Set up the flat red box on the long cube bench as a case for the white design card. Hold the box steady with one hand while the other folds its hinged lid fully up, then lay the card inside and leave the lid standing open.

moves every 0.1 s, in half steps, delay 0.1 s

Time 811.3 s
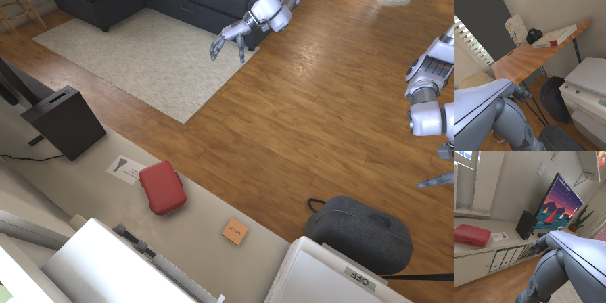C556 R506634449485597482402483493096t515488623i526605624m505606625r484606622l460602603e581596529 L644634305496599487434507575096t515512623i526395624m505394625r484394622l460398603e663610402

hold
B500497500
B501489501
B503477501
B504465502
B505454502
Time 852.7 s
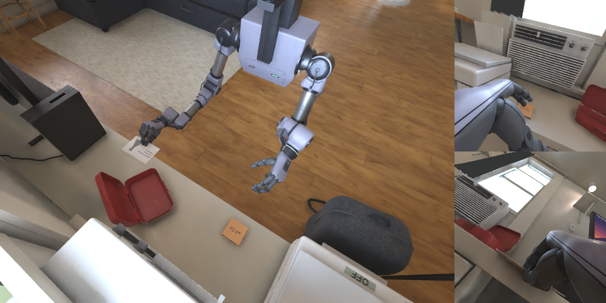C556 R410724410459538417483408466000t515540624i521552626m505553625r489540564l473538558e486728517 L532686347421562497501507600082t514502625i525405626m505405626r489460566l473463560e587724422

Rt506538478r500500497l500500497
Ri498476487r500500497l500500498
Rl500500498
Rr500500497l500500498
hold
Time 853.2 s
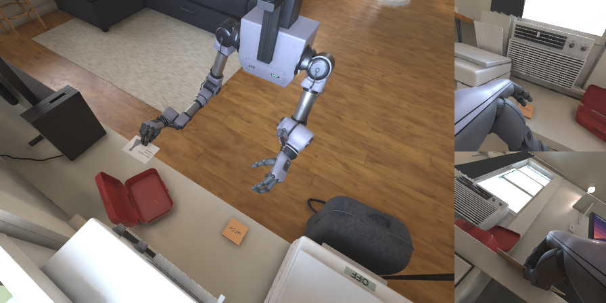C556 R410724410459537417483407466000t515541623i521552626m505553625r489540560l473538554e486728517 L532686347421562497501507600082t514502625i525405626m505405626r489460566l473463560e587724422

R501502501r500501497l500501498
R501490501507502502500
R500474500510504505500
R497442500511508503500i498476487r500501498l500501499
R496416498511512501500
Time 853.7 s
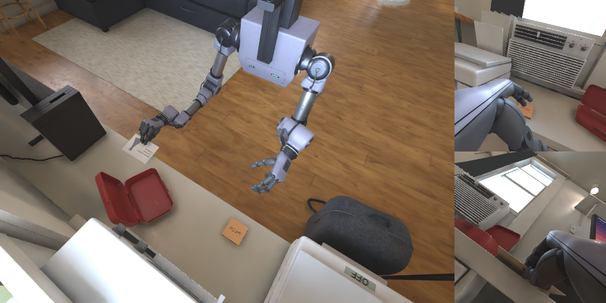C556 R410718410456541420484409462000t515541623i521551625m505551624r488541557l473539552e486728518 L532687347421562497501507600082t514502625i525405626m505405626r489460566l473463560e587724422

R490400495510518496500
R485404492509524492500i498476487r500501499l500501499
R482424489506530489500
R483446491505536490500
R485464492502538490500
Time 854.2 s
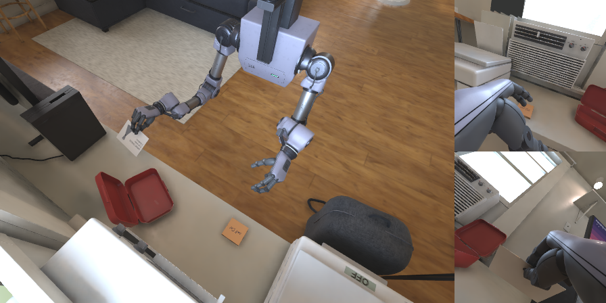C556 R406698409443550435469413461000t515542623i521551625m505551624r488543555l472540551e485728508 L532686347421562496501507600082t514502625i525405626m505405626r489460566l473463560e587724422

R485472492501538489500
R485480492499536490500
R482484492499538493500
R481488491500538494500
R481490491502538493500
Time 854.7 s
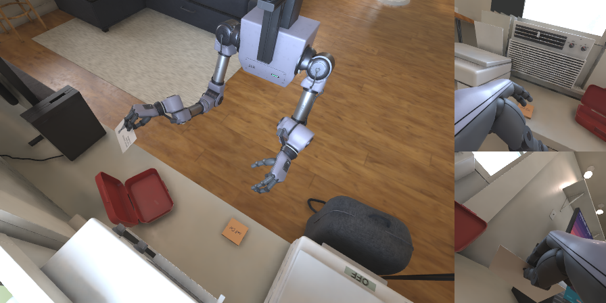C556 R400692407427555460450417477000t515542623i521551625m505551624r488543555l472540551e490726491 L532687347421562496501507600082t514502625i525405626m505405626r489460566l473463560e587724422

R479494489504538496500
R479496489504536499500
R482498492504530502500
R488500495504522502500
R493500498504512502500t507535479i498475486m500485490
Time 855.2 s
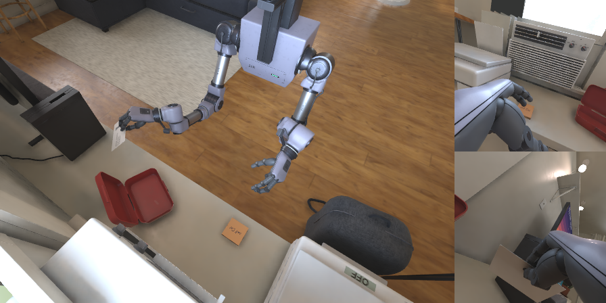C556 R396692406420557481444418488000t515542623i521551625m505551624r488543555l472540551e489721478 L532686347421562496501507600082t514502625i525405626m505405626r489460566l473463560e587724422

hold
hold
hold
B500500504
B500500516
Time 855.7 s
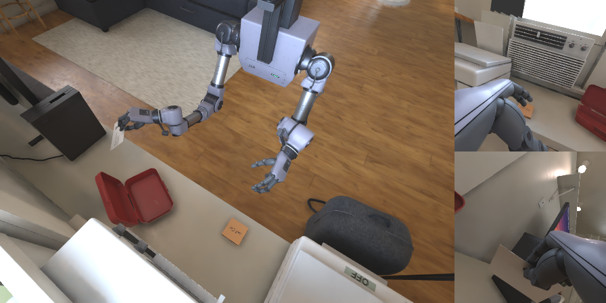C556 R396692405420557482445418487000t515542623i521552625m505552624r488543555l472540551e489721477 L533687347421562496501507600082t514502625i525405626m505405626r489460566l473463560e587724422

B500500534
B500500551
B500500562
B500500567
B500500567
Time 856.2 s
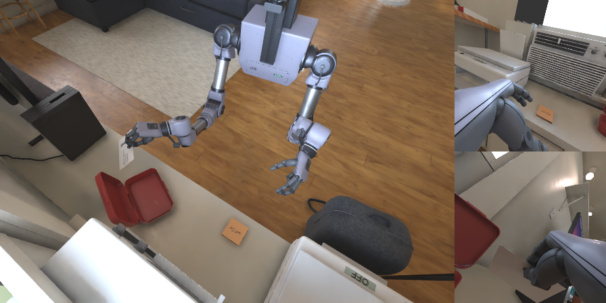C556 R417692373425557467448418477000t515542623i521552625m505552624r488543555l472540551e493721464 L563686344424562480480507598082t514502625i525405626m505405626r489460566l473463560e600724428

Rt507534480i498474485 B500500562
B500500551
B500500537
B500500518
hold
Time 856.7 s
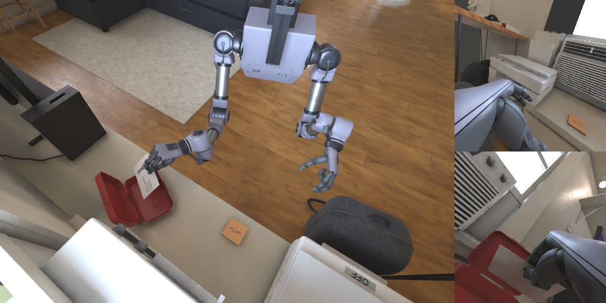C556 R435692354430557456452418470000t515542623i521551625m505552624r488543555l472540551e498721454 L584686346427562470467507594082t514502625i525405626m505405626r489460566l473463560e610724436

hold
hold
hold
hold
R499500487499496499500
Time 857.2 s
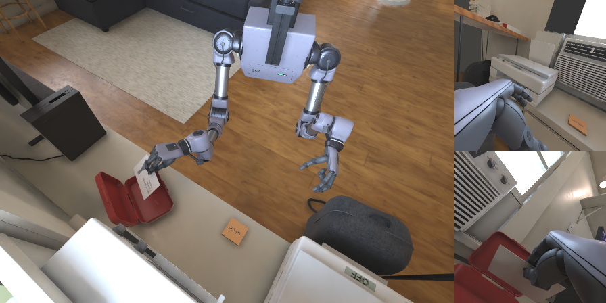C556 R434692355430557456452418470000t515542623i521551625m505552624r488543555l472540551e498721454 L583686346427562470467507594082t514502625i525405626m505405626r489460566l473463560e609724436

R496502471499494499500
R491510454497490497500
R487522444497488494500
R484538458500492492500
R481554476505496490500
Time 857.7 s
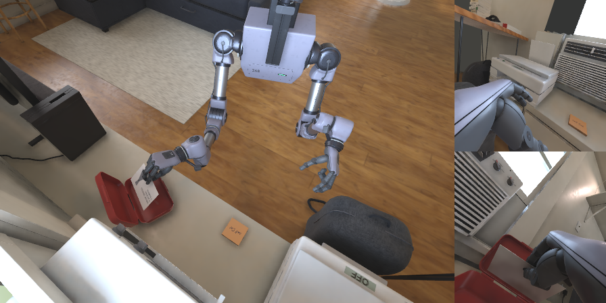C556 R432696344436559451451419467000t515542623i521551625m505552624r488543555l472540551e494718449 L583686346427562470467507594082t514502625i525405626m505405626r489460566l473463560e609724436

R485558489506498492500
R489552494505500490500
R496540498508500488500
R503530500509500483500
R507522502509500483500
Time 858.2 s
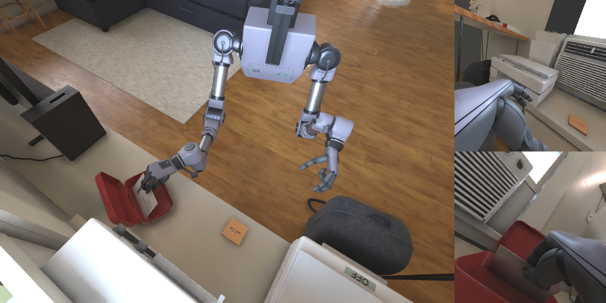C556 R430709343443568454443427462000t515542623i521551625m505552624r488543555l472540551e493718449 L583686346427562470467507594082t514502625i525405626m505405626r489460566l473463560e609724436

R507516505511500485500
R504512504508500490500
R501506501i498473485m500486492
hold
hold
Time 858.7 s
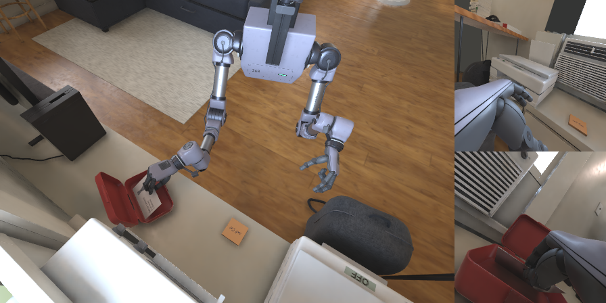C556 R432711343448574458438433459000t515541623i521551625m505551624r488543555l472540551e494717448 L583687346427562470467507594082t514502625i525405626m505405626r489460566l473463560e609724436

R500502500503500497500t503519492i499486494m500493496
R499500499503500494500t500501500i500499500m500499500
R499498499503500494500t500499500i500501500m500501500
R499498499503500494500t500501500i500499500m500499500
R500498500505500493500t500502499i500500499m500500499
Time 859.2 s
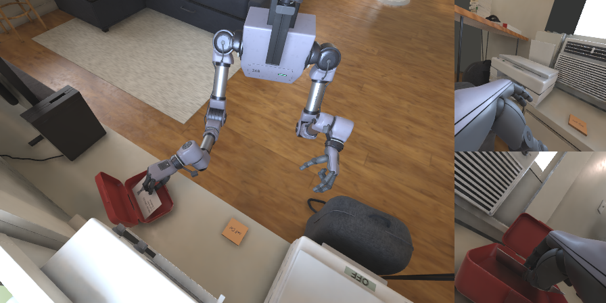C556 R431711343451577459436436457000t515538624i521553626m505552624r488543555l472540551e494716447 L583687346427562470467507594082t514502625i525405626m505405626r489460566l473463560e609724436

R500498500505500493500
R499498499503500494500t500499499i500505500m500504500
R499498499504502496500t500500499i500503500m500503500r500500501
R497496500t501496499i501506499m500506500r500499502l500499501
R497496497504502499500t500497501i500504500m500503501r500499505l500499504
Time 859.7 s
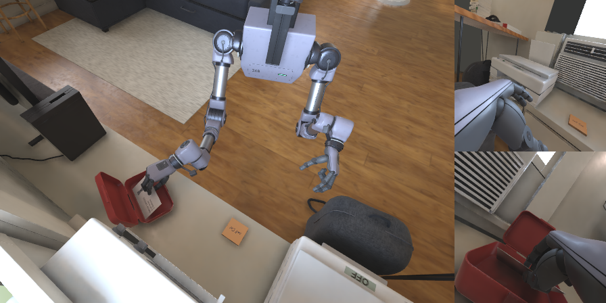C556 R431711343454580462433441455004t515537623i521556625m505556624r488543556l472540551e494715445 L583686346427562470467507594082t514502625i525405626m505405626r489460566l473463560e609724436

R496498498t500494501i501506500m500506501r500497506l500499504
R497498497501504499500m500505501r500498506l500499505
R496498498501504499500t500493500i501506500m500507500r500499505l500499504
R497496497504502499500t500498500i500502500m500502500l500499504
R497496497t500496500i500504500m500504500r500500502
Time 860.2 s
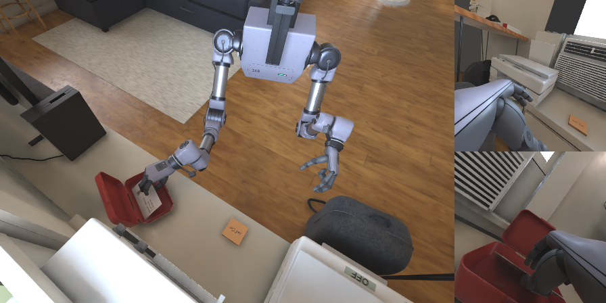C556 R430710343454582466431443455021t515529624i522564625m505564625r489540565l473538559e493713443 L583687346427562470467507594082t514502625i525405626m505405626r489460566l473463560e609724436

R497496497
R497498500t500494500i501505500m500506500r500500501
R497496500t500497500i500502500m500502500
R501490501t500495500i500504500m500504500
R506482503499502501500t500498500
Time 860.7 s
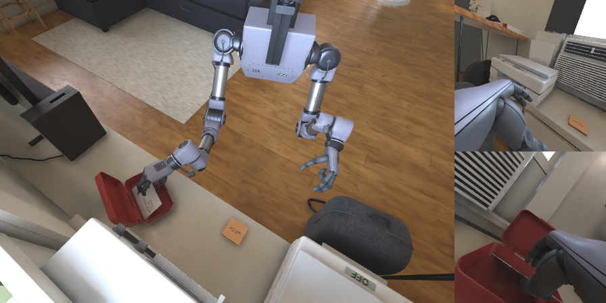C556 R430709343454582466431443455030t515524624i522569625m505569625r489540566l473538559e493713442 L583687346427562470467507594082t514502625i525405626m505405626r489460566l473463560e609724436

R512472508500504506500t500495500i501505500m500506500
R516462515501506510500t500498500i500502500m500502500
R524456538495498512500t500495500i500504500m500504500
R529454562491490514500t500497500i500502500
R535454584488484516500t500494500i500505500m500505500
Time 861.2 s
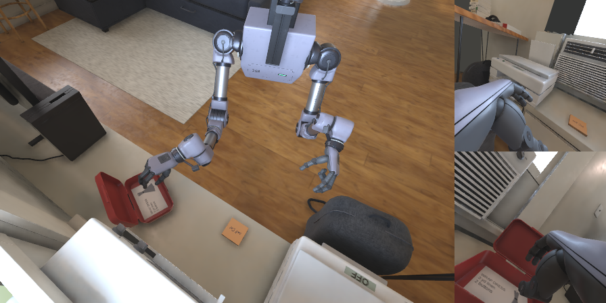C556 R436697352447575461438434457043t514518624i523575625m505576625r489540566l473538559e498717446 L583686346427562470467507594082t514502625i525405626m505405626r489460566l473463560e609724435

R536448594486482518500t500498500i500502500m500502500
R538446593486482518500t501496500i500505500m500504500
R534452582488484516500t501498500i500502500m500502500
R525464561491488514500t500495500i500505500m500505500
R515476540494492508500t500493500i501507500m500507500
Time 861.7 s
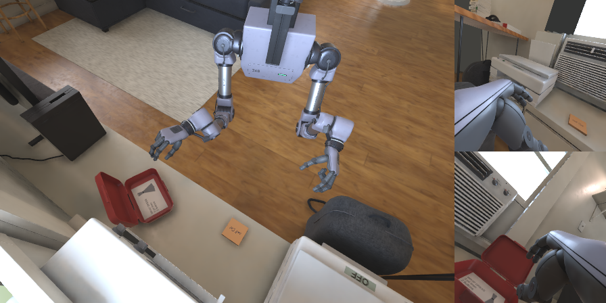C556 R443686371444564447454423457052t515513624i523580625m505581625r489540566l473538559e506726464 L583687346427562470467507594082t514502625i525405626m505405626r489460566l473463560e610724435

R506488519t500490500i501510500m500510500
R501496504499500501500t500489500i501510500m500511500
Rt500489500i501510500m500511500
Rt500489500i501510500m500510500
Rt500489499i501508500m500510500
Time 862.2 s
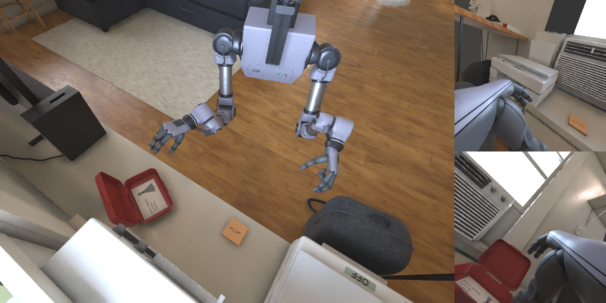C556 R444684374443562445456421457085t515497624i525596625m505597625r489540566l473538559e507726466 L583686346427562470467507594082t514502625i525405626m505405626r489460566l473463560e609724436

Rt500491499i501509499m500509500
R499500501i501507499
R497500500
Ri500501500
hold
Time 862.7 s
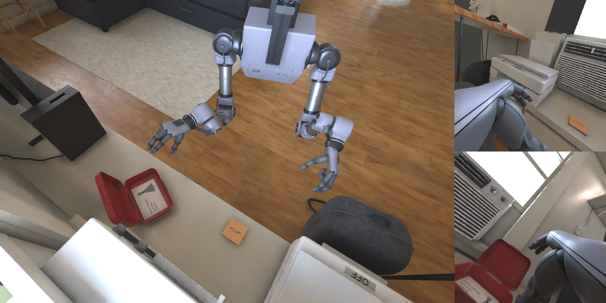C556 R444684374443562445456421457096t515488623i526606624m505606625r489540566l473538559e506726466 L583686346427562470467507594082t514502625i525405626m505405626r489460566l473463560e609724436

hold
hold
hold
hold
hold
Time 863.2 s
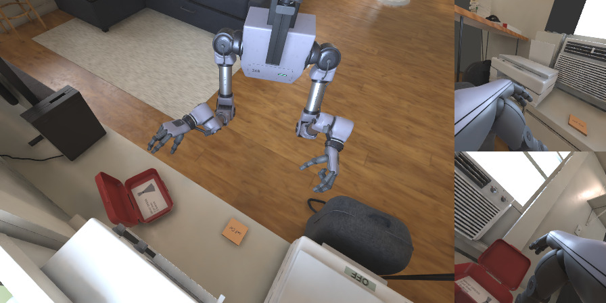C556 R444684374443562445456421457096t515488623i526606624m505606625r489540566l473538559e506726466 L583686346427562470467507594082t514502625i525405626m505405626r489460566l473463560e609724436

hold
hold
hold
hold
hold
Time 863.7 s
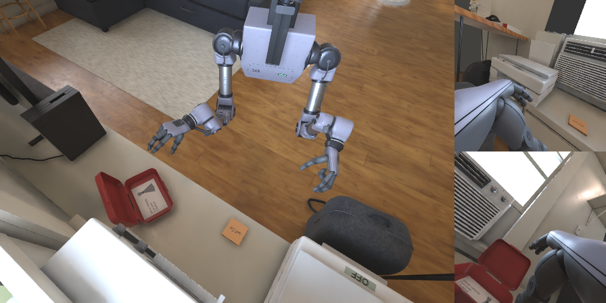C556 R444684374443562445456421457096t515488623i526606624m505606625r489540566l473538559e506726466 L583686346427562470467507594082t514502625i525405626m505405626r489460566l473463560e609724436

done
